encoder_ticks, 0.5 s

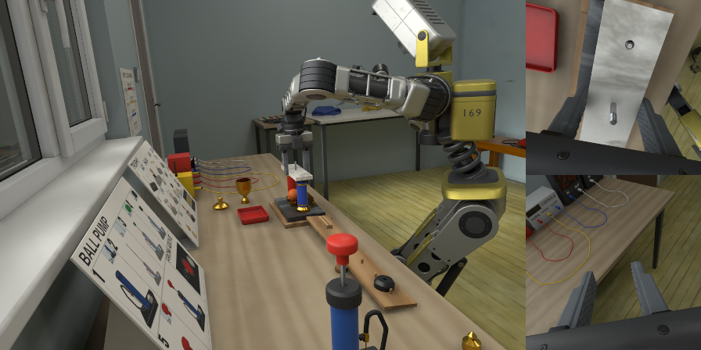R joints 18 57 15 138 -132 93 35, 436 -352 315, 84 -8 -53, -9 -100 0, 40. L joints 111 42 -118 106 -78 74 7, 434 186 151, 0 1 -100, -78 -62 -1, 53. Torso joints 339. Base. Camera -45 1327 463, 45 -86 -25, -89 -45 -8
2251,2693,2218,3620,543,3104,2441,40,3315,2529,705,3252,1156,2885,2123,53,339,0,0,2048

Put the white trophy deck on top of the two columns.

2252,2693,2218,3620,543,3105,2441,40,3315,2534,710,3248,1164,2889,2102,43,339,0,0,2048
